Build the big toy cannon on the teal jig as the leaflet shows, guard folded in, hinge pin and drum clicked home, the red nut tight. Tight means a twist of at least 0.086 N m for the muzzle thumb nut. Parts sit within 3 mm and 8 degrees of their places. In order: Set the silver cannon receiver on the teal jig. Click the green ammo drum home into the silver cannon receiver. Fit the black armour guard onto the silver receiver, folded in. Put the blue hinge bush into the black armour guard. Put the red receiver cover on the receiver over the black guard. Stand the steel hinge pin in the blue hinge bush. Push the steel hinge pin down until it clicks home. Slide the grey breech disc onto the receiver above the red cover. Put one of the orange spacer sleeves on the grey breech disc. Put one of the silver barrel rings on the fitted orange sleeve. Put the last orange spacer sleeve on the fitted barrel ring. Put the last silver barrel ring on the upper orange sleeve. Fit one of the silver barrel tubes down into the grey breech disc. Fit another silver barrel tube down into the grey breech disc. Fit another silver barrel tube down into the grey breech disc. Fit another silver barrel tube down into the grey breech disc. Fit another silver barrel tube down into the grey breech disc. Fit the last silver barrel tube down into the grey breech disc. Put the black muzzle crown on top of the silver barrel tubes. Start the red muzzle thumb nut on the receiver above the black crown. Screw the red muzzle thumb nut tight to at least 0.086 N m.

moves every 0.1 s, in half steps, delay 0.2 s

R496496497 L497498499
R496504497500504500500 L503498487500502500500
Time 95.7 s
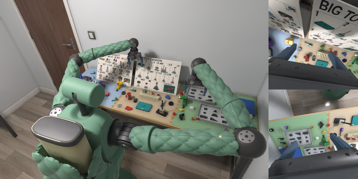C539 R584696473500600500407500536110e594653348 L486707597500600500593500464110e363668573

R496516493500510500500 L512500471500506500500
R495532489500518500500 L524502450500512500500
R494542488502524499480 L533502434500516500487
R491552487500528500500 L540504419500520500500
R490558485500532500460 L544508410500522500488e545502500
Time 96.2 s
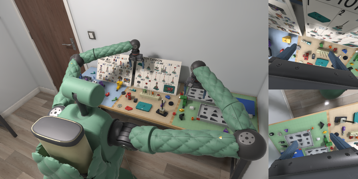C539 R583702472500600500411500546110e594655347 L490708589499600500591500458100e365668573

R489562483500534500500 L547508404499524498500e555500499
R489564483500534500470 L548506401499524498487e557502498
R490562485500534500500 L547506404500524500500
R490564485499536498500 L549508403500524500487
R490564485502532499500 L549508403500524500500
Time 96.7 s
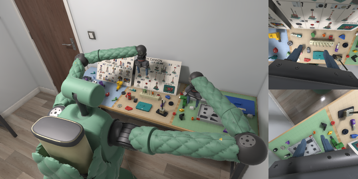C539 R581719469499600500429500570050e593656343 L502710564500600500580500440072e375667573

R491564487502528499500 L548506404499522498487
R493558490500522500500 L548506401499522498500e571502489
R495546494500512500500 L548506404500524500488
R495530496 L548506404500524500500
L547508404500524500487
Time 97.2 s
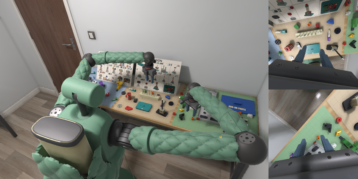C539 R580737466500600500449500586050e592654343 L515713537500600500565500424036e392668570

R497498499 L548506406499524498500
L548506406499522498500e581506474
L546510409500522500500e582506472
L540514419500520500500e574510473
L529522438499514498500
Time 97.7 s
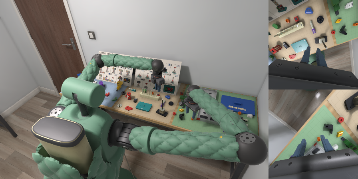C539 R579740466500600500450500586050e593655343 L528716511500600500546500411021e412668564

L514530466499508498500
L503524485
L500508496
L499500498500500500500
R499496498500502500500
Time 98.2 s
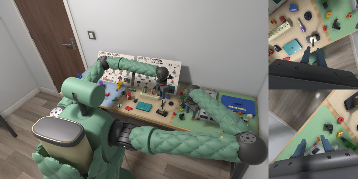C539 R579740466500600500450500586050e593655344 L534722500500600500537500407021e423671560

hold
L497496499
hold
R496496497
R495494498 L495494498
R495494498
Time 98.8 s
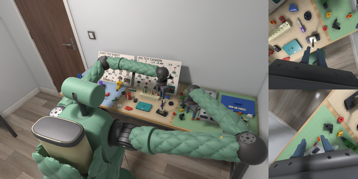C539 R580739466500600500451500587050e593655344 L534722500500600500537500407021e423671560

L495494498
hold
hold
L501510502
L502522504
L501534502
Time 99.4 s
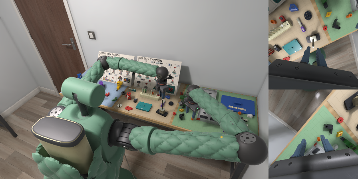C539 R579739466500600500451500587050e593655343 L534722499500600500537500407021e423671560

L497542499
L496544497
L497540499e509524500
L497532499
L497522499
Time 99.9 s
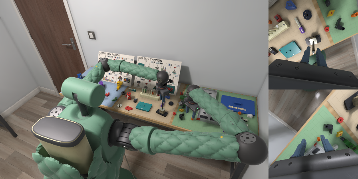C539 R579739466500600500451500587050e593655343 L534732500500600500537500407021e423676561

hold
L499502498
L498498496500500500479
hold
L497496499
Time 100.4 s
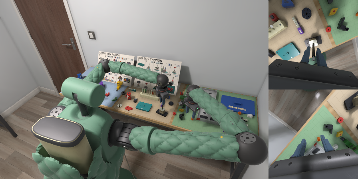C539 R579739466500600500451500587050e593655343 L534737500500600500537500407021e424679561

hold
L497494499
L496478500
L488462504
L467454515500496500500
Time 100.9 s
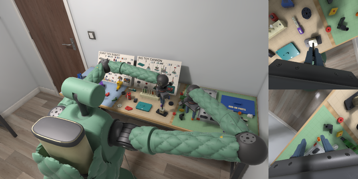C539 R579739466500600500451500587050e593655343 L534737500500600500537500407007e424679561

L440456528500490500500
L420468541500488500500e426488527
R497496499 L409480546500486500500e413492528
L406484548500484500500e408496527
L405484546498484501500e404500524
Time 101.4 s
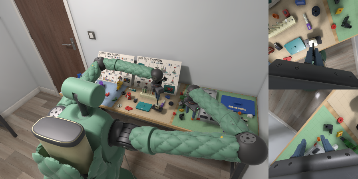C539 R579739466500600500450500587050e593655344 L523728506500600500543500410007e411674565

L415492541498486501500e415504519
L430502534501490502500
L455516521501494502500
L478526509500496500500
L490518503
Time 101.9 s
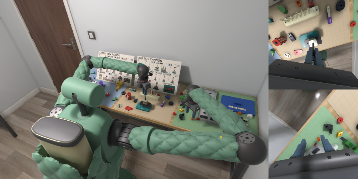C539 R579739466500600500451500587050e593655343 L500726519500600500554500416007e386673572

L496504502
hold
hold
hold
hold
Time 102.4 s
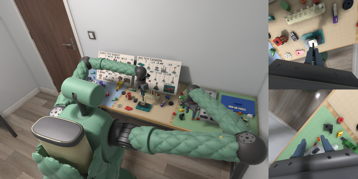C539 R579739466500600500451500587050e593655343 L498730521500600500555500417007e383676573

L499498498
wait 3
L498498496
L496500497500498500500
L496504497
L497506499
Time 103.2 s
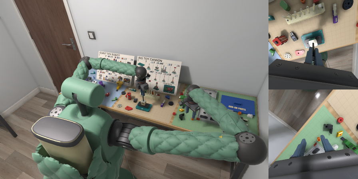C539 R579739466500600500451500587050e593655343 L498731520500600500556500417007e383676573

L497508499
L497508499
L498508496
L498508496
L497506499
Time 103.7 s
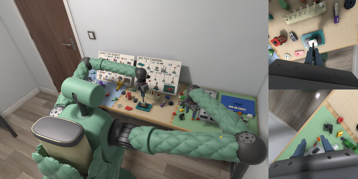C539 R579739466500600500451500587050e593655343 L498733520500600500556500417007e383677573

L497496499500500500500
hold
hold
hold
hold
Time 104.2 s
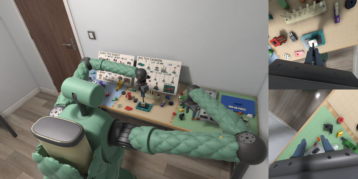C539 R579739466500600500451500587050e593655343 L498734520500600500556501417007e384677573

hold
L499498498500500500511
hold
hold
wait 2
L507496510501504497500
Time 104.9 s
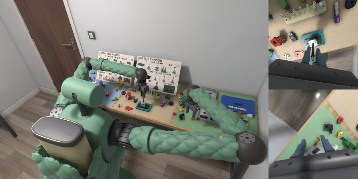C539 R579739466500600500451500587050e593655343 L498734520500600500556501417018e384677573

L522498525502508495500
L535500543505512493500
L543500559506518490506
L543500575507522487500
L538500588508526485512e493520504
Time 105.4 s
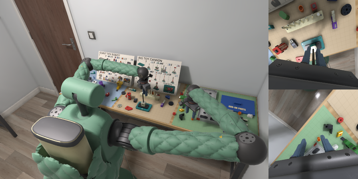C539 R579739466500600500451500587050e593655343 L504734527504600503550500413018e385679573

L521500595508528485500e476520506
L505500598507530483507e459528507
L483500594506528481500e445536508
L467502589505526484506e434536507
L454510582505524484500e426536504
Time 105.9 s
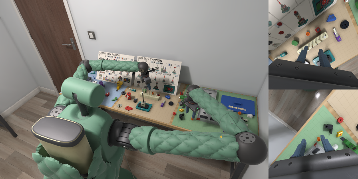C539 R579739466500600500450500587050e593655343 L511735552519598505526500404037e379684575

L450522568504520487500
L462546544502514490500
L482564518
L496560505
L497544499
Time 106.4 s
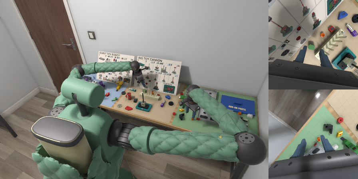C539 R579739466500600500451500587050e593655343 L502743570531595502508500400043e360694576

L497524499
hold
hold
hold
L499506498
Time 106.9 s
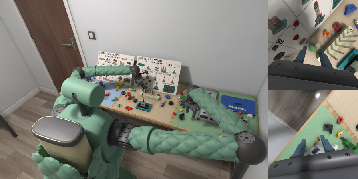C539 R579739466500600500451500587050e593655343 L502752570531595503509500400043e359700576

L499518498e509510500
L499526498e509514500
L500526500e509518500
L499526498e509522500
L499514498e509514500
L497508499e509510500
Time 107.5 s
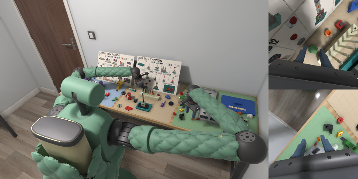C539 R579739466500600500451500587050e593654343 L502758570531595503509500400043e359702576

Le507504501
L497498499
hold
hold
L497498499500500500460
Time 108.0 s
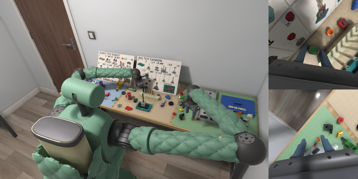C539 R579739466500600500450500587050e593656343 L502761570531595503509500400043e359704576

L497498499500500500460
L499496498500500500460
L499496498500500500490
L497494499500500500490
L497480499500500500490
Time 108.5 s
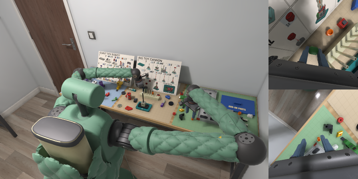C539 R579739466500600500451500587050e593656343 L502760570531595503509500400029e359703576

L497460499
L497438499
L498422496
L497410490500504500500e509456500
L494406479500508500500
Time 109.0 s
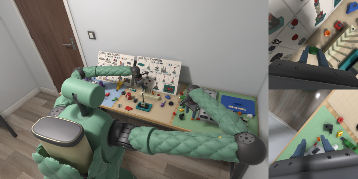C539 R579739466500600500451500587050e593655343 L502753570530595503509500400029e359700576

L484430447500518500500
L478460417499526498500
L473484404500532500500e491502500
L471498398500534500500e496506500
L471508396500534500500e500510500
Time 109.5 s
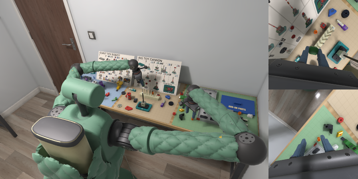C539 R579739466500600500451500587050e593655343 L499734559531595499496500400029e357691576

L471514398498534501500e503520501
L471522400498534501500e507520501
L473528408500530500500
L481548436500520500500
L491558469497510499500
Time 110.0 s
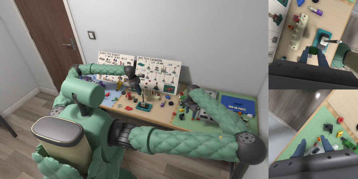C539 R579739466500600500451500587050e593655343 L491736533529595490466500406029e355693576

L495556487
L496538497
L497518499
hold
hold
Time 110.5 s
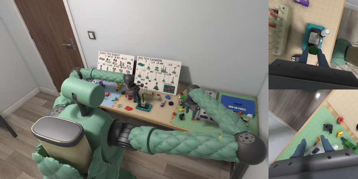C539 R579739466500600500451500587050e593655343 L488750524528595486456499410029e356701576

hold
L500498500
L502502499
L503504496502500499500
L504504495
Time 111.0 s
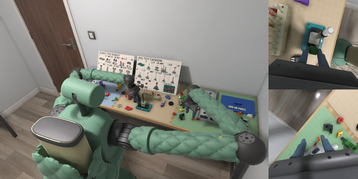C539 R579739466500600500451500587050e593655343 L489751524528595486456500410029e356702576

L503502496
L499502498
L497504499
L497506499
L499508498
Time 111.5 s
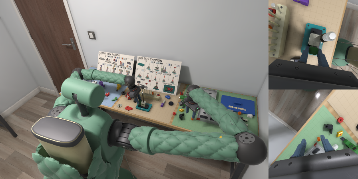C539 R579739466500600500451500587050e593655343 L490752523528595487456500410029e357703576

L500508500
L500508500
L497512499
L497516499
L499520498501500502500
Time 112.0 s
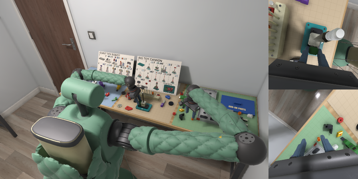C539 R579739466500600500451500587050e593655343 L490754523528595487456500410029e357704576

L499524498e513508500
L499528498e507508501
L499532498e509514500
L499498498500500500500
hold
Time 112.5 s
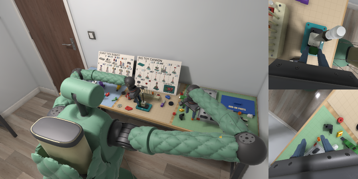C539 R579739466500600500451500587050e593655344 L489754523529595487456501410029e357703576

hold
hold
hold
hold
L499498498501500502511
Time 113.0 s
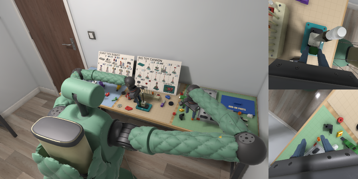C539 R579739466500600500451500587050e593655343 L490754523528595487456500410029e357703576

hold
hold
hold
L497490499
L497474499
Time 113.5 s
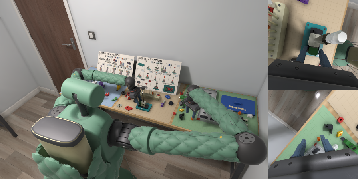C539 R579739466500600500451500587050e593655343 L490754523527595487456500410040e357703576

L493456504
L480440514
L464436530501498502500
L441454552503496505500
L426474567503496505497e427482488
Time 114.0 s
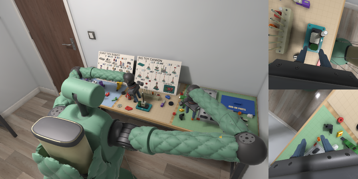C539 R579739466500600500451500587050e593655343 L487744526527595487456500410040e355699576

L420486572503496505500e420486485
L417488576504494507496
L419492575504494507500
L418496573502496508500
L417496574502496508500
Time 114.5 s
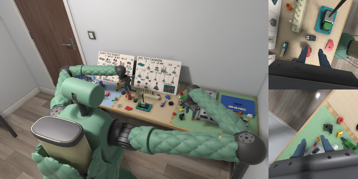C539 R579739466500600500451500587050e593655343 L468739545523597491461501408036e334693573

L419496575504494507500e432496476
L419496575504494507497e441494476
L420496572504496507500e445498476
L418496573504496507500e447500475
L419496575501496506500e454500476
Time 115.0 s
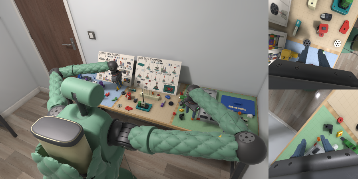C539 R579739466500600500451500587050e593655343 L447738566517598494465500406033e314693567

L417494576501494506500e454500476
L418494573504494507496e460500478
L420494572504496507500e465498480
L417498574502496508500e470500481
L419494575504494507500
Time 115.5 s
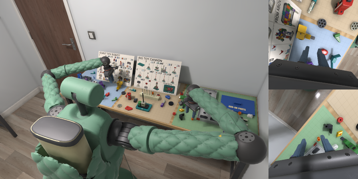C539 R579739466500600500451500587050e593654343 L426738588511599497469500405029e299692560

L418496573504494507500
L418496573502496508500
L417494574502496508496e483500489
L417494576504496507500e486492489
L418496573504494507496
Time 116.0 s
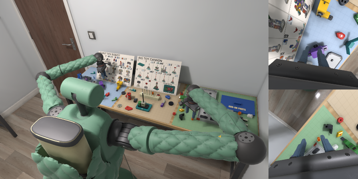C539 R579739466500600500451500587050e593655343 L405737609504600499473500404029e290692555

L420496572501494506500
L418494573501496506500
L417494574504496507500
L418496573504494507497e507492505
L422502571502494508500
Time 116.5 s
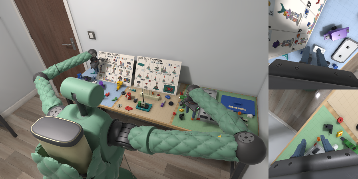C539 R579739466500600500451500587050e593655343 L383736630498600500477500403024e285691552

L429514563504496507500
L456548538
L481570516
L496564502
L499544498
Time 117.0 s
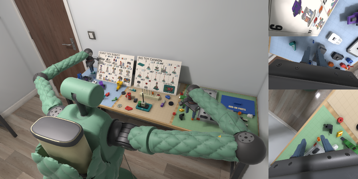C539 R579739466500600500451500587050e593655343 L367743646494600502480500402021e285692552

L499520498e507504505
hold
L501496497500500500500
hold
Re510524506
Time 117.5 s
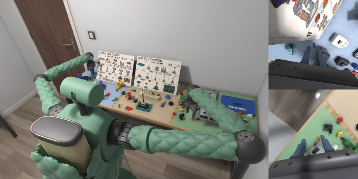C539 R579739466500600500451500587050e593654343 L367751646493600502481501402021e285695552

Re515544503
Re519558502
Re521564505
Re520562503 L499496498
Re518558504
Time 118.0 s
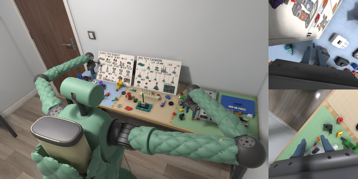C539 R579739466500600500451500587050e594660342 L367752646493600502480500402021e285696552

Re517558507
Re515552508
Re514550511
Re513548509
Re513546512
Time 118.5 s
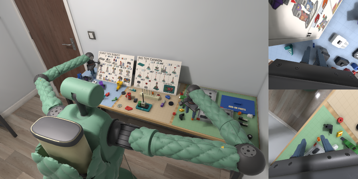C539 R579739466500600500450500587050e597671341 L367752646493600502480500402021e285696552

Re512542510
Re511538508
Re510536511
Re509530513
Re509532513
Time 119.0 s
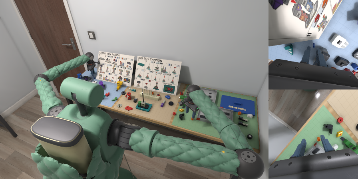C539 R579739466500600500451500587050e598679340 L367751646493600502480500402021e285696552

hold
Re508528512
hold
Re508526512
hold
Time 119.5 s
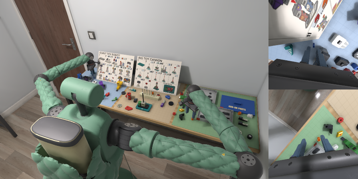C539 R579739466500600500451500587050e599685341 L367752646493600502480500402021e285696552

Re507522514
hold
Re507522514
hold
Re506516512
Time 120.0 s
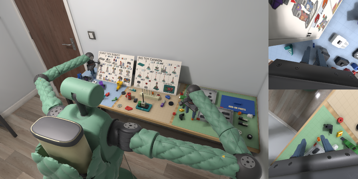C539 R579739466500600500451500587050e599689341 L367752646493600502480500402021e285696552

hold
Re507518514
hold
hold
hold
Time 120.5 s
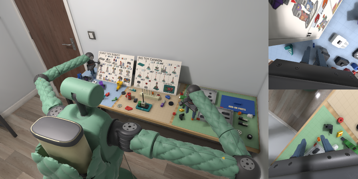C539 R579739466500600500450500587050e599692341 L367752646493600502480500402021e285696552

R492502506503504496500 L497484499
R485504514505508493500 L497466499
R476508523509512487500 L499448498
R471512531509516482500 L499442498
R466514535510518479500 L499460498e511486508
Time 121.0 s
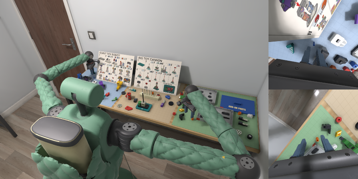C539 R577740468504600502454500589050e600693343 L367747646493600502480500402021e285695552

R465516538511518477500 L499490498e511490508
R465522536509518478500 L499524498
R469528532508516480500 L497548499
R480530519505510488500 L497548499
R487530509504506494500 L499538498
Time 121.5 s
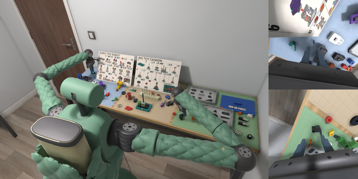C539 R569746478525597508469500595050e606698357 L367744646493600502480500402021e285692552

R496516502 L501516497
R499504498
hold
hold
hold
